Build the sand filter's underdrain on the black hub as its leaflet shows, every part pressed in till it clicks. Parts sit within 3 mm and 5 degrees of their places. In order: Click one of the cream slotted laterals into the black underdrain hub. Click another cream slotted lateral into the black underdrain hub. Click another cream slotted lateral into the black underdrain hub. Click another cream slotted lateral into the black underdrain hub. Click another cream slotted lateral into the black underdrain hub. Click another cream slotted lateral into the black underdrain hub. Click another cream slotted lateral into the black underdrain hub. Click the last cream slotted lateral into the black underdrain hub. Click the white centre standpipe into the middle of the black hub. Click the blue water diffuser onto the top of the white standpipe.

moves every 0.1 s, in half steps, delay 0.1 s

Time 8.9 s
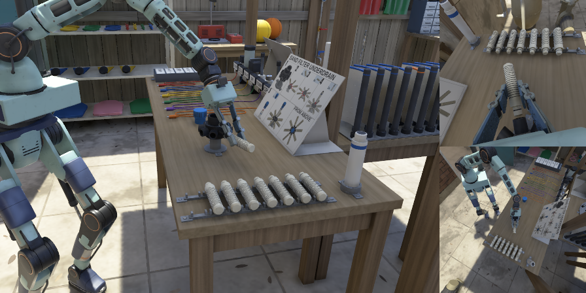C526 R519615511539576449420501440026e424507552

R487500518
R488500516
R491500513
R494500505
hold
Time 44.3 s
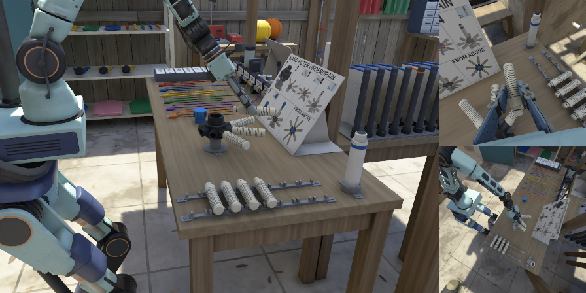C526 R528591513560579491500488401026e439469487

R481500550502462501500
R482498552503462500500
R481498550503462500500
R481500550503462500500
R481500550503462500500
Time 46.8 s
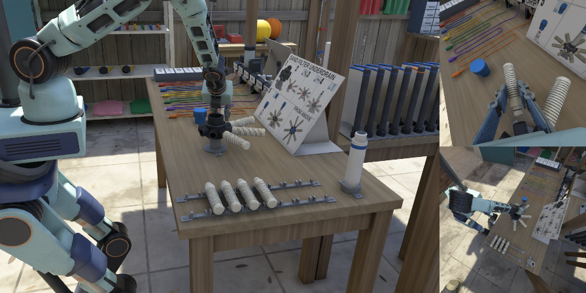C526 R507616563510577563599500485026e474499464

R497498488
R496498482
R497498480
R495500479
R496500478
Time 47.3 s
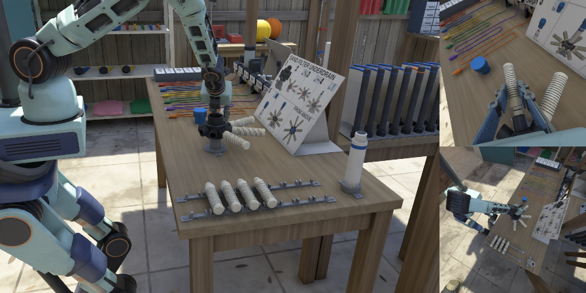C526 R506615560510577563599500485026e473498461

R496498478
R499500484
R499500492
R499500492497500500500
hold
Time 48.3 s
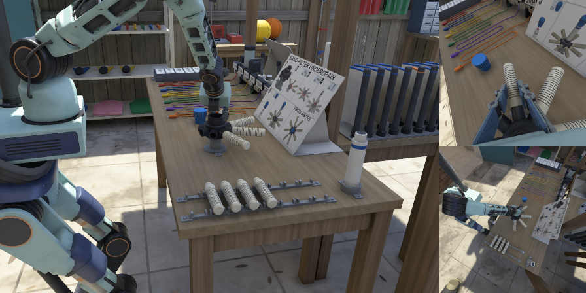C526 R505615556510576564599499486026e473499455

R491498454
R493498455
R496498475
R498500496
R501498506
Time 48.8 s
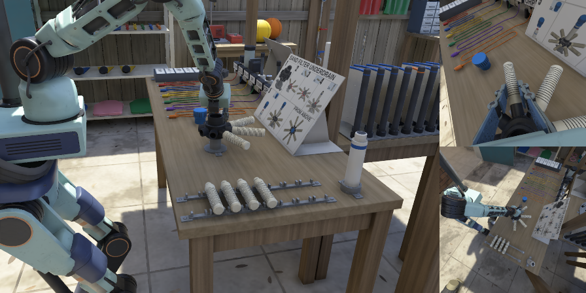C526 R505616555510576564599499486026e473500454

R503500512
R503500512
R503500512
hold
hold
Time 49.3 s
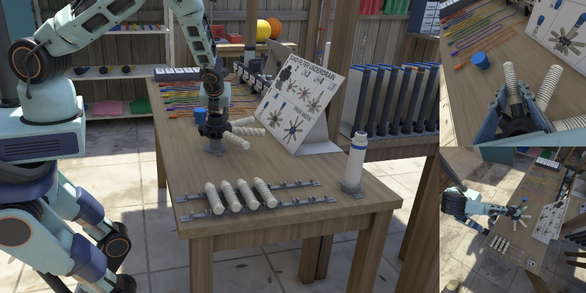C526 R505616555510577563599499486026e472498457

R502500514502502501510
R502500514502502501507
hold
R499502504500500500500
R500492500
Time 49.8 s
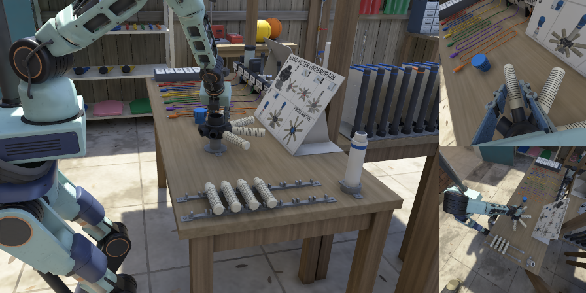C526 R505616557510577563599500485033e473498458

R500480500
R500464500
R500448500
R500446500
R500456500
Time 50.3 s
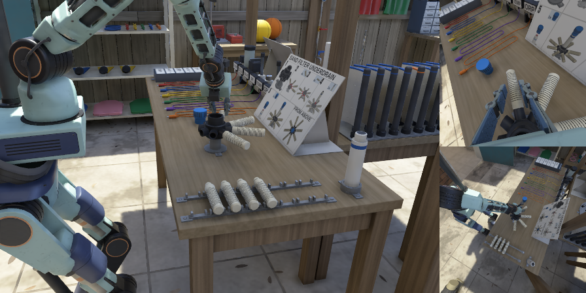C526 R505607557510577563599499485033e468492459

R500474500
R500490500
R500498500
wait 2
B499499502
B496495507
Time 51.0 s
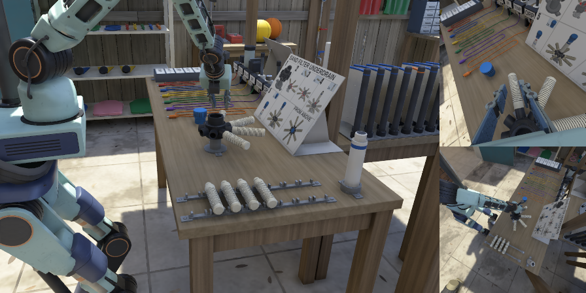C526 R505602557510577563599499485034e464487460

B493489515
B490482523
B487476530
B484472536
B482468541
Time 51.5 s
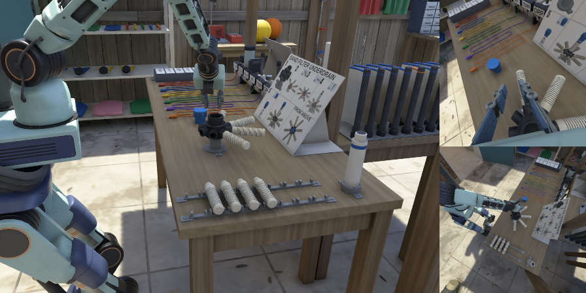C526 R498602556506577564600499492033e463487456

B481466544
B480464547
B480464547
B480465546
B481466544
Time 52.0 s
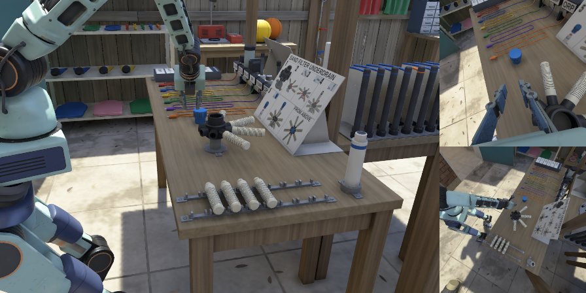C526 R478602551495577564600499509033e460487448

B483469539
B485473535
B487478529
B490484522
B494490513
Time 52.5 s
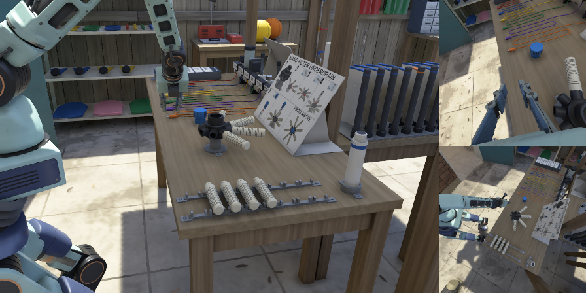C526 R462602545486577562597499523033e459487440

B498496506
hold
hold
hold
hold
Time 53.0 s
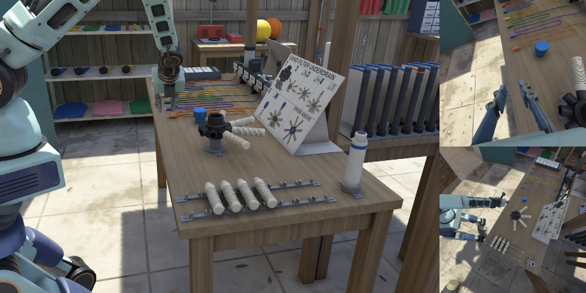C526 R459602544484577562597499525033e459487438

hold
R511502485
R524504470
R541506446499496504500
R554508428499492509500
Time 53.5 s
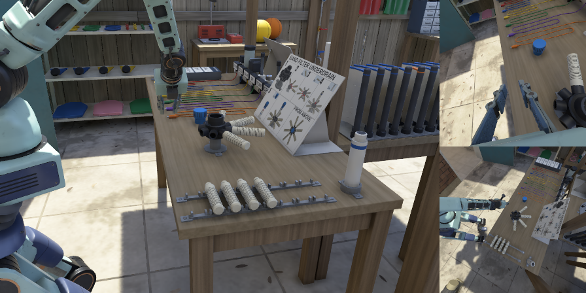C526 R462602539484577562597500526033e460487436

R564510418499490514500
R565512414498488516500
R564512415497486518500
R563510417498486516500e530540462
R564512415499488514500e528542461
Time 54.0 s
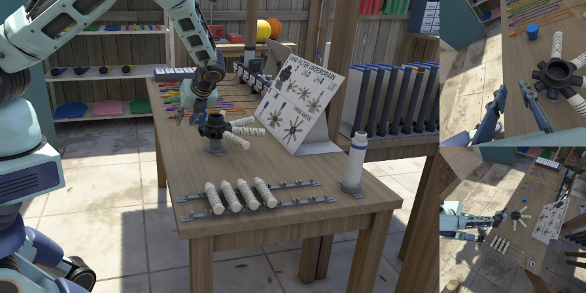C526 R480605517467575558592513536033e467493422

R565512414499490512500e525540466
R563510417499492509500e522536469
R564512418500496507500e519536470
R564512418e516534467
R565512416502500501500
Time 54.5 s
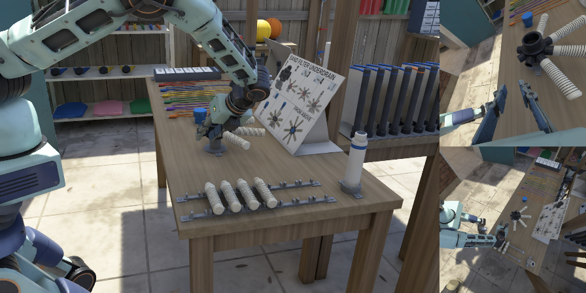C526 R498608494456571555588522542033e474504413

R564510418502502497500
R565512416502506494500
R564512418504508491500
R565512416505510489500
R565510416505512489500e495522449
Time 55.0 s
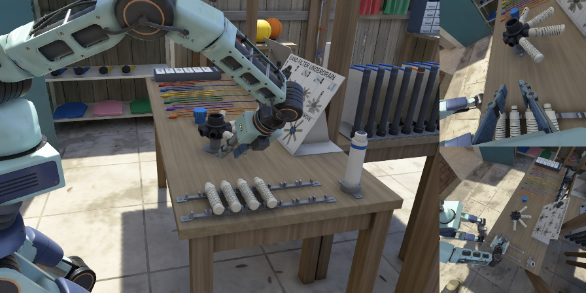C526 R516611471462571559591516539033e476511402

R565510416505514486500e493522445
R567512418506516485500
R566514419505516486500
R562520429503512490500
R553526444501508491500
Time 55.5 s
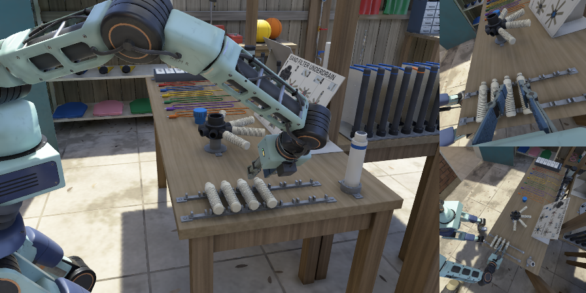C526 R534614449479571567596503527033e475518389

R530526475
R510522500
R500512510
hold
R500500500500502500500
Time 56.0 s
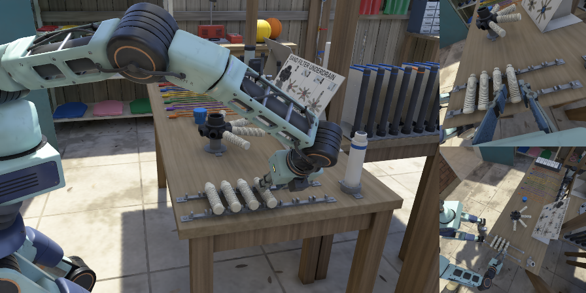C526 R540619445482572568597501525033e477526388

hold
R499502502
R495510511
R492522521
R491534533
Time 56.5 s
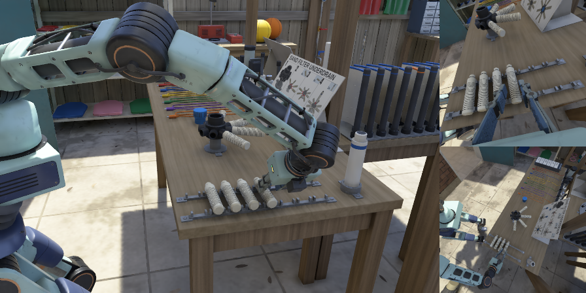C526 R539621446483571568597501524033e477526388

R491542540
R493534534
R495522521
R497508508
R499502504
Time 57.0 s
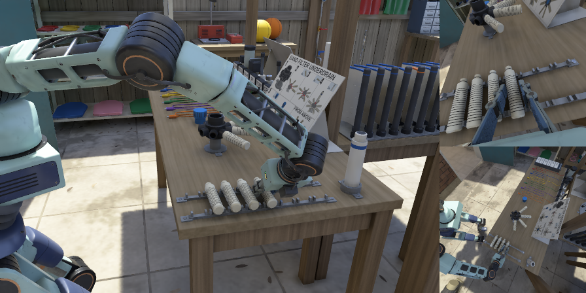C526 R537629454482571568597501524033e479529391

hold
R500500500500498500467
hold
hold
hold
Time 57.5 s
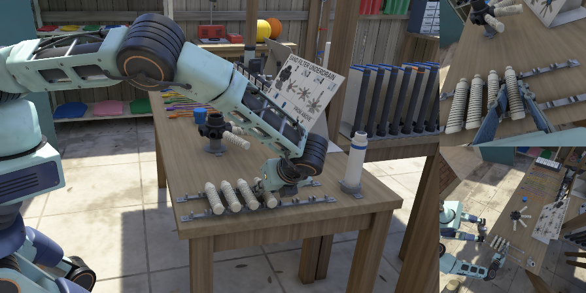C526 R537629454482571568597501525027e479530391

hold
hold
hold
hold
R500482500
R498462503501502498500e491472491
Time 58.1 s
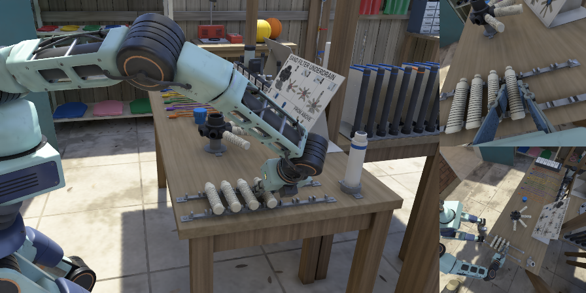C526 R537629454482571568597501525026e479530391

R484440518503504500500e480450483
R467432535506506502500
R449442554510512503500
R434460571515520503500
R428472576515522503500
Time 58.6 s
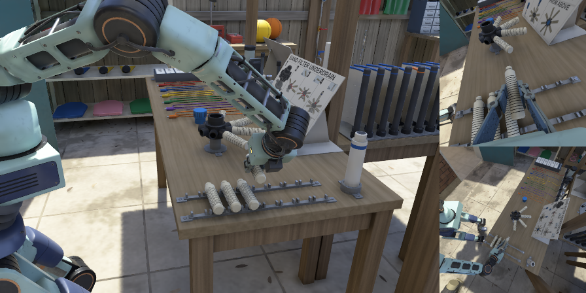C526 R528614464487568573599500517026e473516388

R429476574510522503500
R428480576504520501500
R428482576497520500500
R427486578490522500500
R428492576486520502500
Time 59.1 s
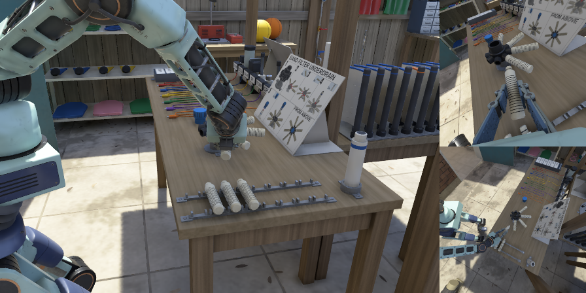C526 R508609484503565576600500496026e465504383

R443516565486516502500
R460536552489510502500
R481540533
R495530514
R502516501
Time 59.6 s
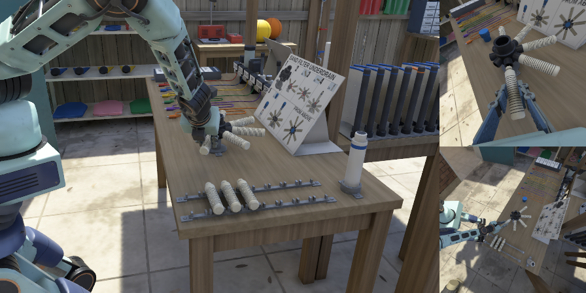C526 R496615498510571569599500486026e468502391

hold
R500500500500502500500
R500500500
hold
hold
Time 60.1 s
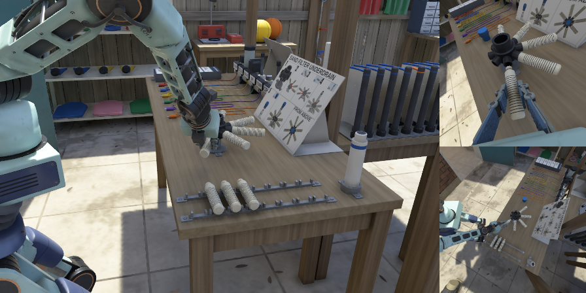C526 R497616498510571569599500485026e469505391

hold
R503500507
R503500512500498500500
R503502517
R502500518
R504500522
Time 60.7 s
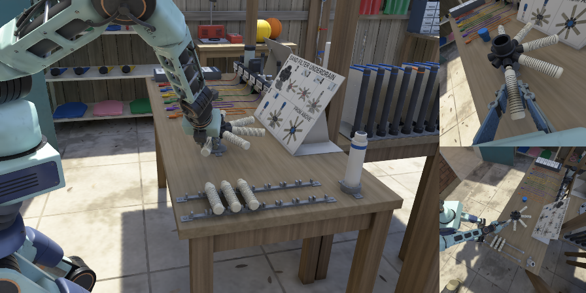C526 R497616501510571569599500486026e470505393

R504498522
R503500520
R503500517
hold
hold
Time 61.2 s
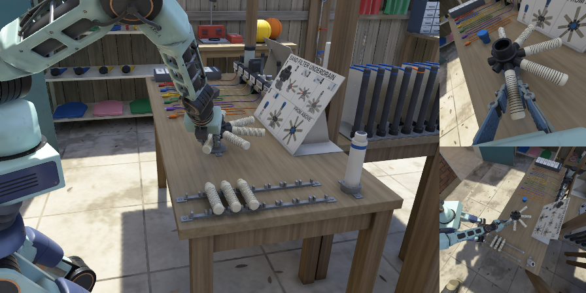C526 R498616505510571569599500486026e471505397

R503500517
R504500528
R506500536
R507500545
R509500546
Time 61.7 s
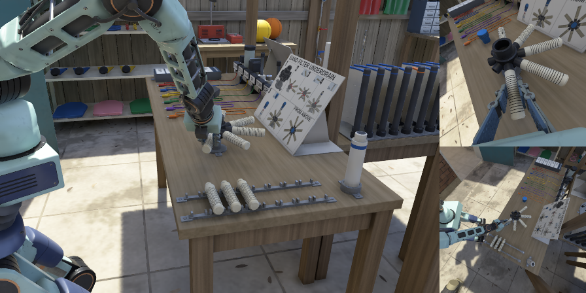C526 R498616505510572568599500486026e471504399

hold
R506500529
R503500512
R500500503
R501500496
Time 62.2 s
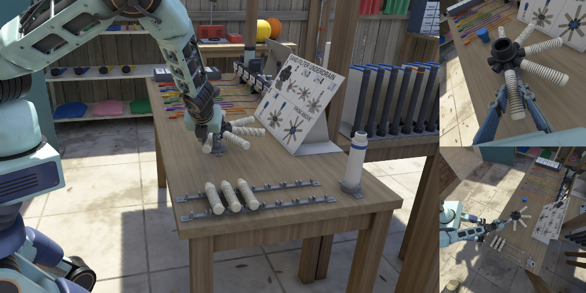C526 R498616505510573568599500486026e471503400

R499500494
hold
hold
R501500496500500500510
R499500494500500500508
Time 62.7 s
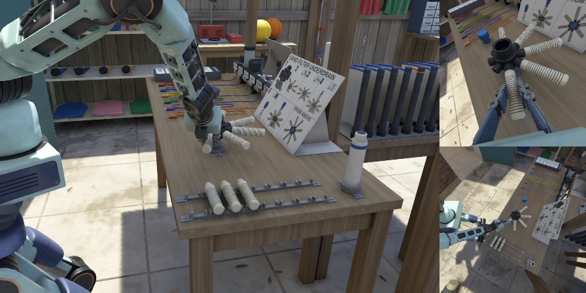C526 R498616505510572569599500486026e471505397

hold
hold
R499492502
R500474500
R507456487500498500500
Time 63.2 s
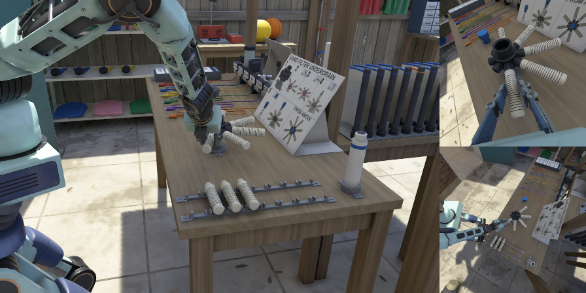C526 R498615505510572569599500486034e471504397

R517444466502494501500e461444496
R528454441504488505500e465460484
R536482420507480510500e485492479
R542502412509472511500e508520476
R542514407507472510500
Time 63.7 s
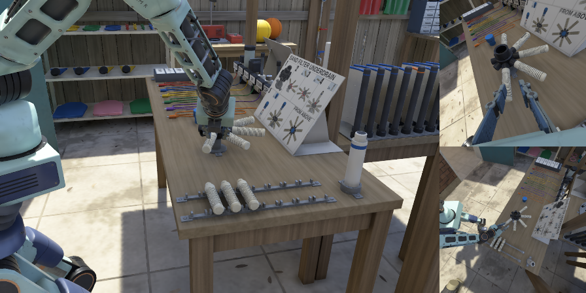C526 R504605491498569572600505497034e463494395

R542520402504474508500
R539520405502476504500
R542520404500480500500
R541520406498486496500
R541520406496490492500e506532475
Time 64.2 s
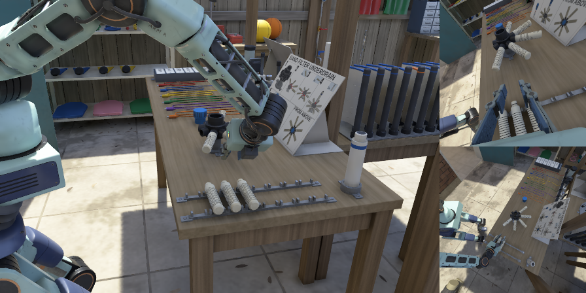C526 R516610464480567571598510519034e469505389

R542518407495492489500e503528475
R542522414494496488500e502526477
R538530427495498489500
R524532453496498492500
R508526489498500496500
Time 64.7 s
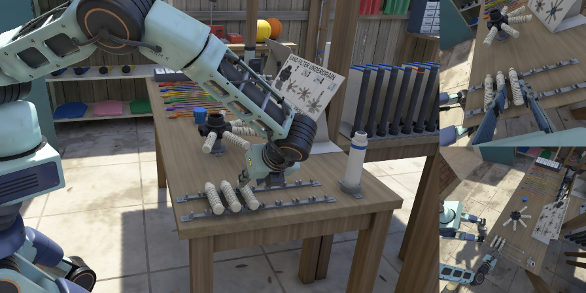C526 R527616442482571568597501524034e470514383

R500516510
R499508509
hold
hold
hold
R499510512
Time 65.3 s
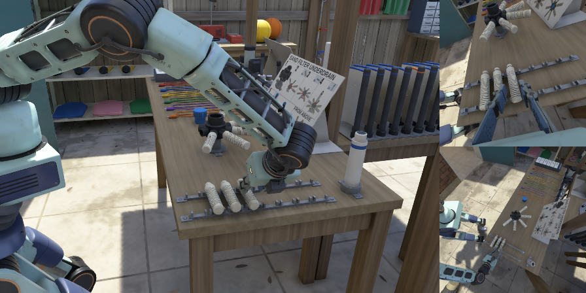C526 R527619442483572567597500524034e471516383

R495522524
R491536536
R489542539
R491536533
R495520521
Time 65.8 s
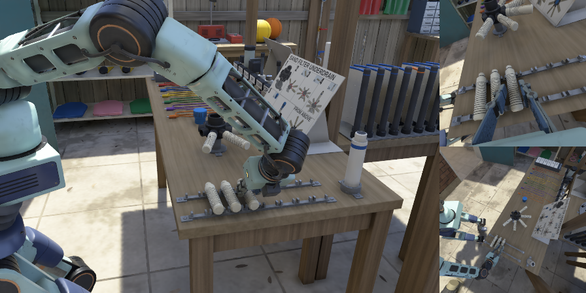C526 R526626449483572567597501524034e473519385

R499508509
R499502502
hold
R500500500500500500466
hold
hold
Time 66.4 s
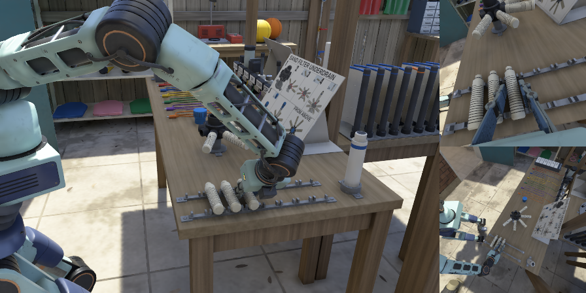C526 R525629452483572567597500524034e474521386

hold
hold
hold
hold
hold
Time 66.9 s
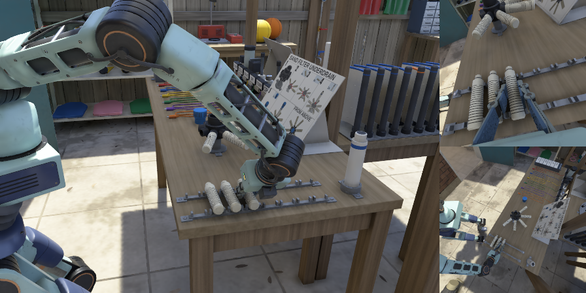C526 R525629452483572567597500524026e474521386

R501482498
R499462502
R487440518497504500500
R475430538494508501500
R464440553490518503500e466416520
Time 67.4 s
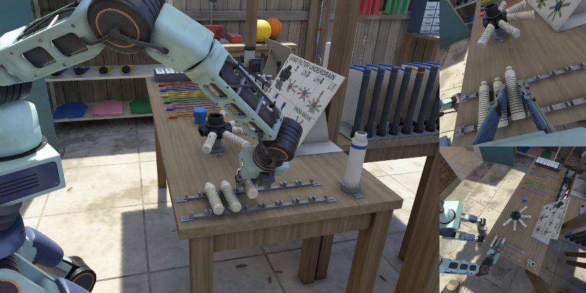C526 R523620454485573567598501522026e472514387

R460456562486526505500
R461470561486530505500
R462478556487532508500
R464482553489534509500
R464482553490534507500
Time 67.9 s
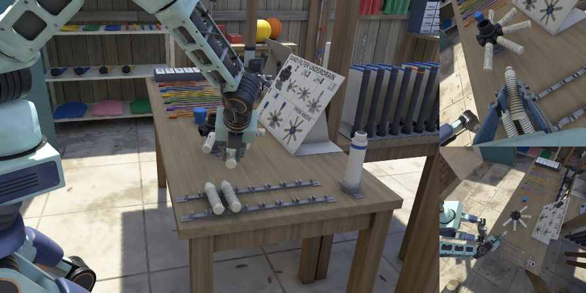C526 R513610470498580560600507495026e462492396

R463480555491532506500
R463480555493534507500
R464482553493534507500
R463484555495534506500
R463484555496536505500
